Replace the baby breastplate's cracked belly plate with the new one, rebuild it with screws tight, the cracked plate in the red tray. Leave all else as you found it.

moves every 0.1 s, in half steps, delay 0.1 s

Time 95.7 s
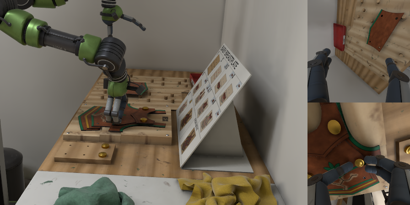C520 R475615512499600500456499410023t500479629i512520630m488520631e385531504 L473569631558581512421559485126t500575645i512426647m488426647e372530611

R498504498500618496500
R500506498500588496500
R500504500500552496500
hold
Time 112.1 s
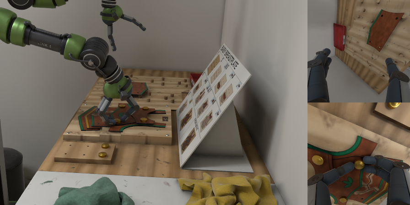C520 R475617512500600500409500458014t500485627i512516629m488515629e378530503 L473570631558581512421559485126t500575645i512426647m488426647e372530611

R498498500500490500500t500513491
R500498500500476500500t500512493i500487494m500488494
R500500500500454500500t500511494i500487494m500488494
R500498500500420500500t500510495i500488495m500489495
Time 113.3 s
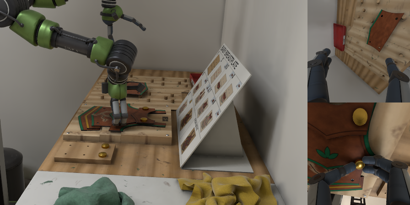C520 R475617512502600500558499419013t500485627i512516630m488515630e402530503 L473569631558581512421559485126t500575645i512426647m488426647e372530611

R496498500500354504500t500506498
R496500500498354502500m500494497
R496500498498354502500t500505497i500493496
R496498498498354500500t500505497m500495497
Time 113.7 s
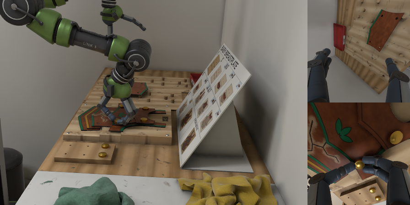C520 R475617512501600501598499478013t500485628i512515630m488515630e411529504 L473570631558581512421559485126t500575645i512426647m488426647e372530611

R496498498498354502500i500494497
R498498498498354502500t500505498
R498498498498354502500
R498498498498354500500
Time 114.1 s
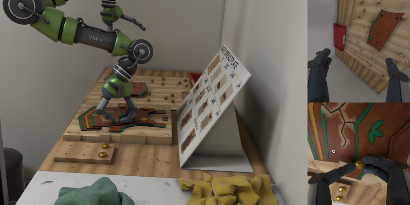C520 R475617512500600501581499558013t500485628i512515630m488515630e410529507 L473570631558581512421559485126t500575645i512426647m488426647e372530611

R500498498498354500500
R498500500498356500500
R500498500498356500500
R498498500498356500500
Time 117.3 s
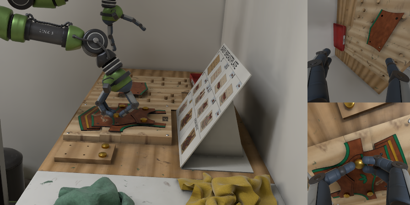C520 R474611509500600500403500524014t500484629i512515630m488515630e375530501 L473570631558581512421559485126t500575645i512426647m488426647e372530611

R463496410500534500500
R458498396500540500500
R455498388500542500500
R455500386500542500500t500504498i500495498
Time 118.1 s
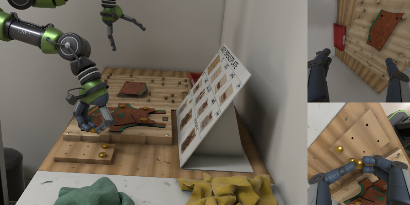C520 R460611473500600501424500565014t500484629i512515630m488515630e368528510 L473569631558581512421559485126t500575645i512426647m488426647e372530611

R475516441498522500500
R484518465498514500500
R493518484
R498518494
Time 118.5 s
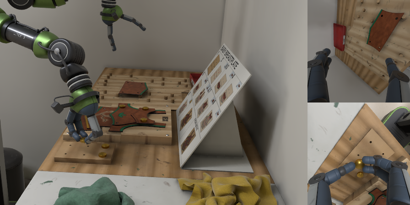C520 R457614467500600500430500571014t500484629i512515630m488515630e370529512 L473569631558581512421559485126t500575645i512426647m488426647e372530611

R500514498
R500510500
R498506500
hold
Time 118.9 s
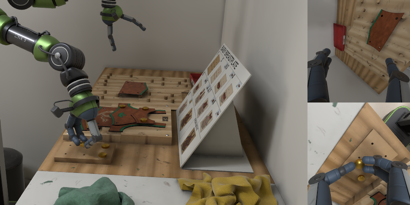C520 R458616467500600500430500571014t500484629i512515630m488515630e371529512 L473570631558581512421559485126t500575645i512426647m488426647e372530611

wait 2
R498500500
R498504498
R498510498
R498512498
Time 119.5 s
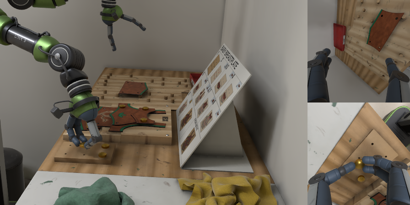C520 R458617467500600500430500571014t500484629i512515630m488515630e371529511 L473570631558581512421559485126t500575645i512426647m488426647e372530611

R496512498
R498512498
R498512498
R498512500
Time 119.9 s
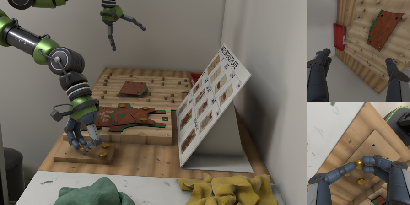C520 R457619467500600500430500571014t500484629i512515630m488515630e372529511 L473570631558581512421559485126t500575645i512426647m488426647e372530611

R498512500
R498508500
R500506500
R498506500
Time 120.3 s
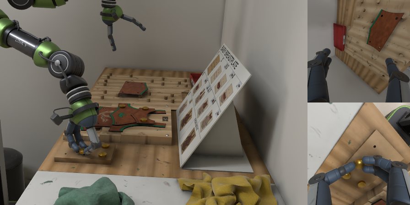C520 R457621467500600500430500571014t500484629i512515630m488515630e373529511 L473570631558581512421559485126t500575645i512426647m488426647e372530611

hold
R498506500
hold
R498500500t500504498m500497499
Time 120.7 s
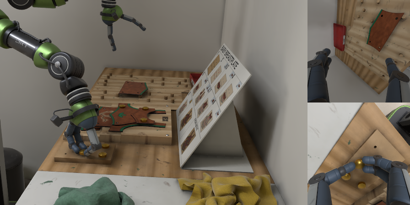C520 R457621467500600500430500571013t500485628i512515630m488515630e373529511 L473569631558581512421559485126t500575645i512426647m488426647e372530611

hold
Ri500495497
hold
hold
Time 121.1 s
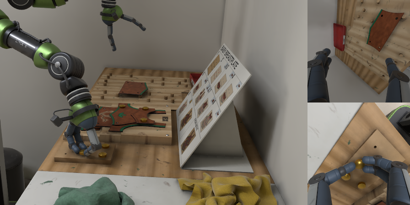C520 R457621467500600500430500571013t500485628i512515630m488515630e373529511 L473570631558581512421559485126t500575645i512426647m488426647e372530611

hold
hold
Rt500502499i500497498m500498499
Rt500499500i500501500m500501500
Rt500498500i500502500m500502500
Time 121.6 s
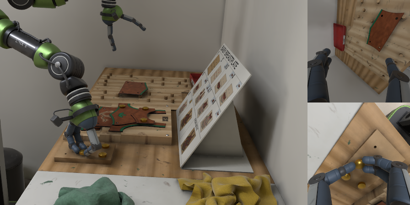C520 R457621467500600500430500571014t500484628i512516630m488515630e373529511 L473570631558581512421559485126t500575645i512426647m488426647e372530611

Rt500497500i500503500m500503500
Rt500497500i500503500m500503500
R500498500m500503500
Rt500498501
Ri500501500
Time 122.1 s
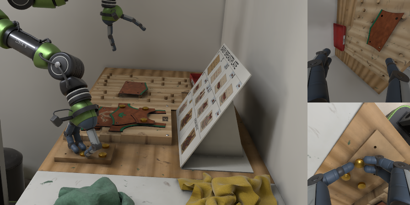C520 R457621467500600500430500571023t500480629i512520630m488520630e373529511 L473570631558581512421559485126t500575645i512426647m488426647e372530611

hold
Rt500499500
Rt500499500
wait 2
R498488500500526500500
R498476500500556500500
R498462500500592500500
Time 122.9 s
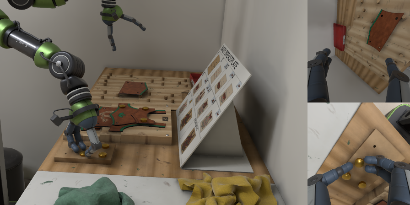C520 R457619467500600500444500583023t500479629i512520630m488520630e373529510 L473569631558581512421559485126t500575645i512426647m488426647e372530611

R500454500500616500500
R502452508498630500500
R505456524498634500500
R513468559500634500500
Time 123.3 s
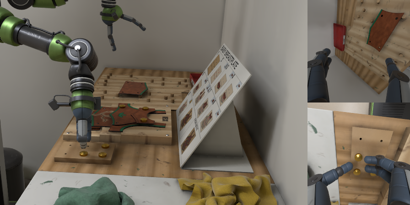C520 R458612469501600500513500599023t500479629i512520630m488520630e378530506 L473569631558581512421559485126t500575645i512426647m488426647e372530611

R519482593500632502500
R525494619502634502500
R528498631504634502500
R526498635509634489500
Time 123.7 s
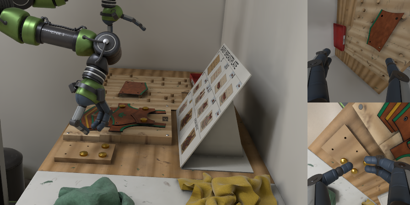C520 R462611485502600499572499570023t500479629i512520630m488520630e391531503 L473570631558581512421559485126t500575645i512426647m488426647e372530611

R524498637513634479500
R522498637513636481500
R524498637514636495500
R526498637513636511500
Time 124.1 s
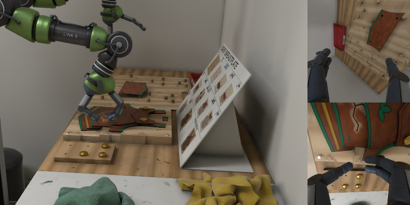C520 R467611507512599498599488500023t500479629i512520630m488520630e394531504 L473569631558581512421559485126t500575645i512426647m488426647e372530611

R530498636511636523500
R530500636511636519500
R530498636511636511500
R526498635508634504500
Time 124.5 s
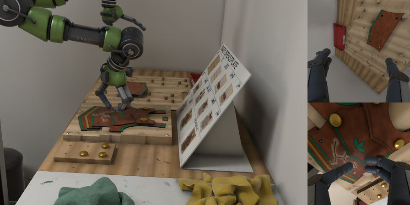C520 R472611529501600497571497430023t500479629i512520630m488520630e402530505 L474570631558581512421559485126t500575645i512426647m488426647e372530611

R521500625506632500500
R514506595506632498500
R509514560504634498500
R504520528504636498500
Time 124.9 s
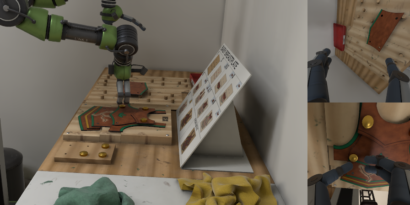C520 R475612547499600498494498400023t500479629i512520630m488520630e397531506 L473570631558581512421559485126t500575645i512426647m488426647e372530611

R503524510504632496500
R500522504504616496500
R500516502504592496500
R500508502504558496500
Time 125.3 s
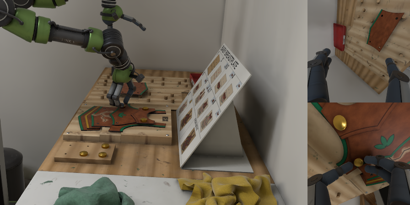C520 R476615547499600499439499420023t500479629i512520630m488520630e390531503 L473570631558581512421559485126t500575645i512426647m488426647e372530611

hold
hold
hold
hold
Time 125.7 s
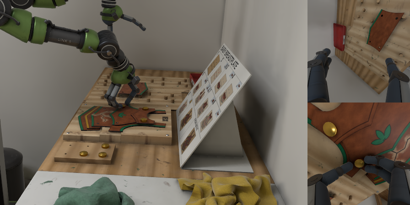C520 R476616548500600500430500429023t500479629i512520630m488520630e389531503 L473570631558581512421559485126t500575645i512426647m488426647e372530611

hold
R498500500t500505500i500495500m500495500
R500502500498498500500
R500502500498494500500
R500502500500490500500t500505500i500495500m500495500
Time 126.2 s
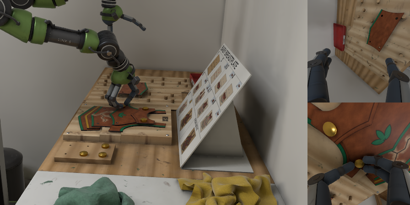C520 R476616548500600500431500428015t500483629i512516630m488516630e389531503 L473570631558581512421559485126t500575645i512426647m488426647e372530611

R498500500500474500500t500505500i500500501m500500501
R498500500500454500500t500501499i500499499m500499499
R498500500500418500500t500504497i500496498m500496498
R498500500500388500500t500507495i500492496m500493496
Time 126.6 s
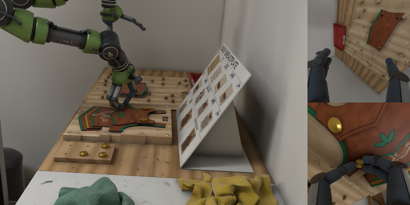C520 R476616548500600499449499414013t500485629i512516631m488515630e391531504 L473570631558581512421559485126t500575645i512426647m488426647e372530611

R498498500502366500500t500508495i500492496
R498498500502358500500i500492496m500493497
R498498500502354500500
R498498500502354500500
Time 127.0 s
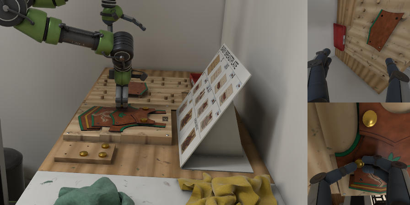C520 R476616547501600500535499406010t500488627i512515631m488514630e402530507 L473570631558581512421559485126t500575645i512426647m488426647e372530611

R498498500500354502500
R498498500500354502500
R498498500498354502500
R498498500498354502500
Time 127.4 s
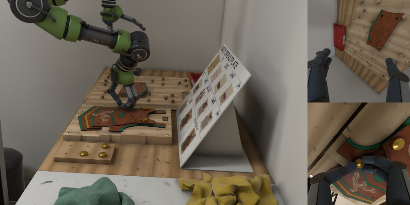C520 R475616547501600501589499454010t500488627i512515631m488514630e415527512 L473570631558581512421559485126t500575645i512426647m488426647e372530611

R498498500498354500500
R498498498498354500500
R498498498498354500500
R498498498498354500500
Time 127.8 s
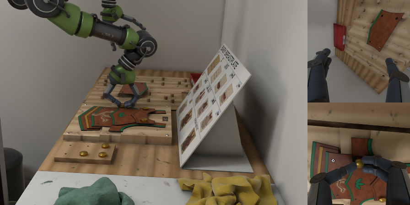C520 R476616547501600501594499535010t500487627i512515631m488514630e421525518 L473570631558581512421559485126t500575645i512426647m488426647e372530611

R500498498498354500500
R500498498498354500500
R500498500498354498500
R500498500498354498500
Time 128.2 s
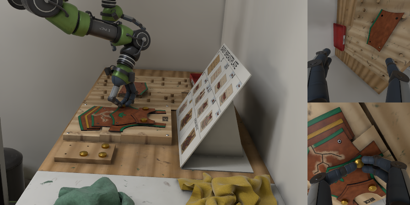C520 R476616547499600501528499596010t500487627i512515631m488514631e416526520 L473570631558581512421559485126t500575645i512426647m488426647e372530611

R500498500498352496500
R502498500500352496500
R502498500500352496500
R502498500500352498500
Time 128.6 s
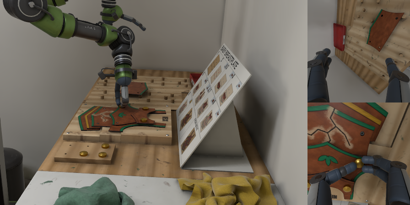C520 R476616547499600501456499590010t500487627i512515631m488514631e404529514 L473570631558581512421559485126t500575645i512426647m488426647e372530611

R500498500500352498500
R500498500500354496500
R500498500502364496500
R498500500502372496500
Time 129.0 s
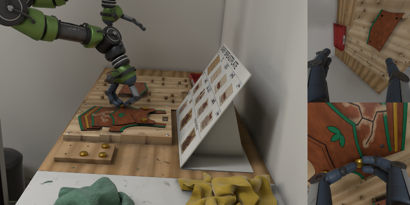C520 R476616547498600499404498529010t500487627i512515631m488514631e393531506 L473570631558581512421559485126t500575645i512426647m488426647e372530611

R498500500502400496500
R500500500502438496500
hold
hold
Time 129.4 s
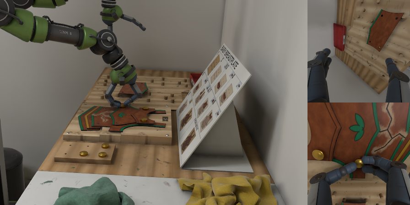C520 R476616547499600499401499485010t500487627i512515631m488514631e389531503 L473569631558581512421559485126t500575645i512426647m488426647e372530611

hold
hold
R500498500t500505497i500495497m500495497
R500496500502504498500t500502499i500498499m500498499
R500494500502520498500t500499500i500501500m500501500
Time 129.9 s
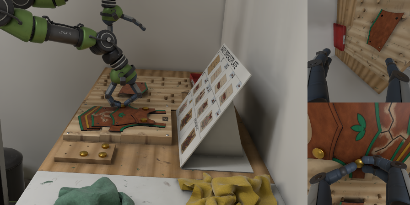C520 R476616547500600499401499484010t500487627i512515631m488514631e389531503 L473570631558581512421559485126t500575645i512426647m488426647e372530611

R500492500500544500500t500498500i500502500m500502500
R500492500500578500500t500496500i500504500m500504500
R498494500500608500500t500496500i500505500m500505500
R500498498500630498500t500496501
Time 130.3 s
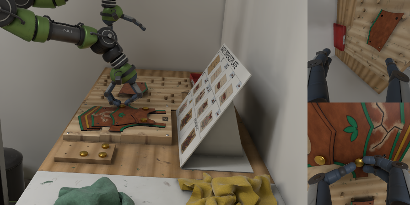C520 R476615547499600500402499521016t500484627i512518631m488517631e392531505 L473570631558581512421559485126t500575645i512426647m488426647e372530611

R500498498498642498500t500496502m500503500
R500498498498646500500
R498498498498646500500t500497502
R496498500498646500500
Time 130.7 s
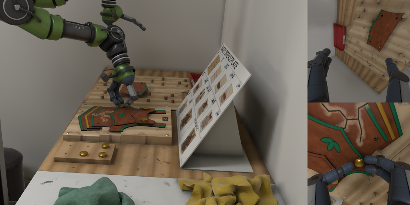C520 R476615547500600501449499586023t500480629i512520631m488520631e402530513 L473570631558581512421559485126t500575645i512426647m488426647e372530611

R496498500498646500500
R496498498500646502500
R496498498500646502500
R496498498500646502500
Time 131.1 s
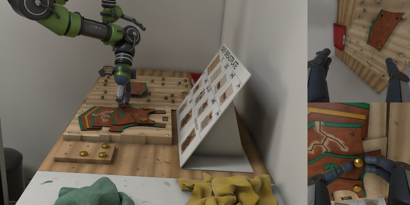C520 R476615547501600501530499595024t500479630i512520631m488520631e414527519 L473570631558581512421559485126t500575645i512426647m488426647e372530611

R498498500500646502500
R498498498500646502500
R498498498500646502500
R498498498500646500500
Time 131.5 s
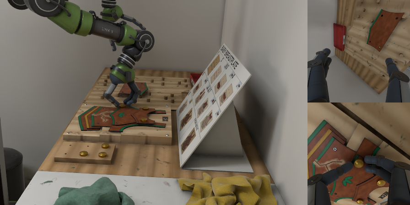C520 R476615547501600500591499541024t500479630i512520631m488520631e420525519 L473570631558581512421559485126t500575645i512426647m488426647e372530611

R498498500500646500500
R498498500500646500500
R498498500502646502500
R498498500502646502500
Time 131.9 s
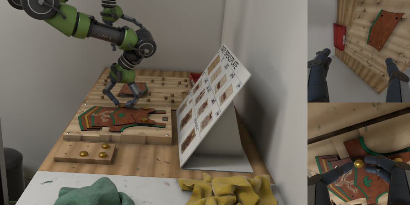C520 R476615548501600499592499460024t500479630i512520631m488520631e416527513 L473570631558581512421559485126t500575645i512426647m488426647e372530611

R498498500502646500500
R498498500502646500500
R498498500500646500500
R498498500500646500500
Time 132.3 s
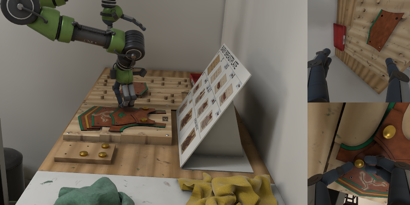C520 R476615548499600499520499402024t500479630i512520631m488520631e404530508 L473570631558581512421559485126t500575645i512426647m488426647e372530611

R498500500500644498500
R498502498500638498500
R498506498502628496500
R500506500502604496500
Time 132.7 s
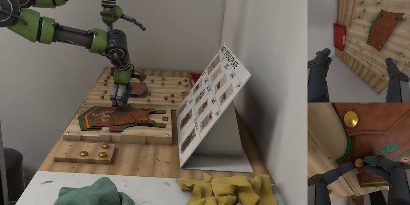C520 R476616547499600499452498412024t500479630i512520631m488520631e392531504 L473570631558581512421559485126t500575645i512426647m488426647e372530611

R500504502502564496500
hold
hold
hold
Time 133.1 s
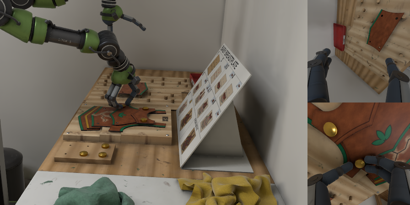C520 R476616548500600500430500429024t500479630i512520631m488520631e389531503 L473570631558581512421559485126t500575645i512426647m488426647e372530611

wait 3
R498498498
R496500496
hold
hold
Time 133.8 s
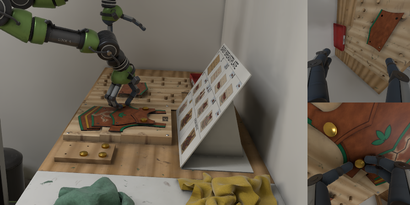C520 R476616547500600500430500429024t500479630i512520631m488520631e389531503 L473570631558581512421559485126t500575645i512426647m488426647e372530611

hold
R500498500t500504500i500496500m500496500
R500498500500498500500t500505500i500495500m500495500
R500498500500496500500t500505500i500495500m500495500
R498500500500490500500t500505500i500495500m500495500
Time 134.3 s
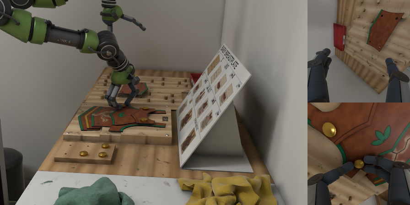C520 R476616547500600500431500428016t500483630i512516631m488516631e389531503 L473570631558581512421559485126t500575645i512426647m488426647e372530611

R498500500500474500500t500505500i500495500m500495500
R498500500500454500500t500500499i500498500m500500499
R498500500500420500500t500502498i500498498m500498498
R498500500500388500500t500505497i500497498m500497498
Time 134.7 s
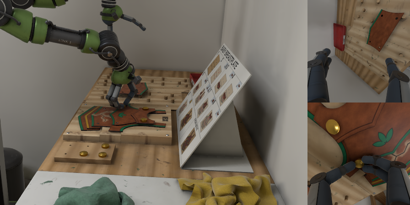C520 R476616547500600500443500418014t500484630i512515632m488515631e391531504 L473570631558581512421559485126t500575645i512426647m488426647e372530611

R498498502500366500500
R498498502502356500500
R498498500502354500500i500496498m500496498
R498498500502354502500t500505498m500495498
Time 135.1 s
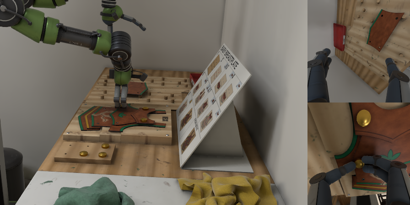C520 R476616547501600499514499401012t500485629i512515631m488515631e402530507 L473570631558581512421559485126t500575645i512426647m488426647e372530611

R498498498500354502500i500495497
R498498498498354502500
R498498498498354500500
R498498498498354500500
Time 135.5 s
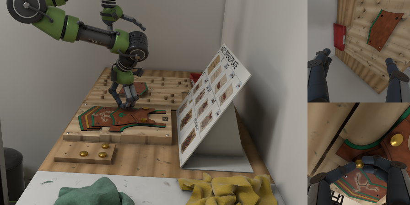C520 R476616547501600500589499453012t500485629i512515631m488515631e415527512 L473570631558581512421559485126t500575645i512426647m488426647e372530611

R498498498498354502500
R498498498498354502500
R498498498498354500500
R500500498498354500500
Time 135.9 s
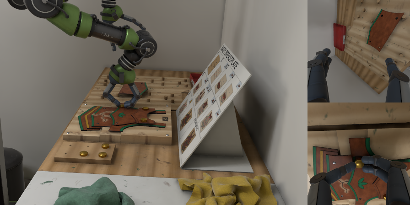C520 R475616547500600501594499534012t500486629i512514631m488515631e421525518 L473570631558581512421559485126t500575645i512426647m488426647e372530611

R500500498498354500500
R500500498498354498500
R500500498498354498500
R500500498498354498500
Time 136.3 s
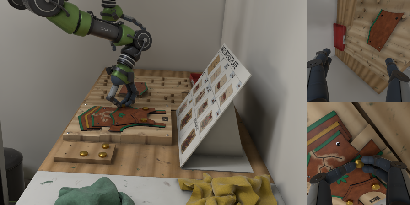C520 R475616547499600501547499588012t500486629i512514631m488515631e415526520 L473570631558581512421559485126t500575645i512426647m488426647e372530611

R502500498498354498500
R502500498500352498500
R502500500500352498500
R502500500500352496500
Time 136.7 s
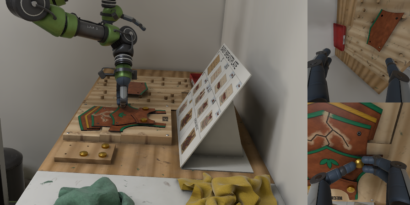C520 R476616547498600501467499594012t500486629i512514631m488515631e404529514 L473570631558581512421559485126t500575645i512426647m488426647e372530611

R500500500500352496500
R500500500502354496500
R500500500502362496500
R498502500502372498500
